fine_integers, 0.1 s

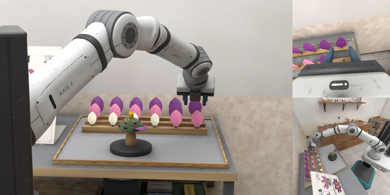R 595 -667 94, 66 -32 -68, -44 -90 0, 47. Camera -757 -1 464, 91 -34 -23, -34 -94 1
59518,-66724,9442,26549,-6166,11549,4694

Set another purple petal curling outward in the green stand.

60027,-67355,9184,26576,-5598,12088,4694
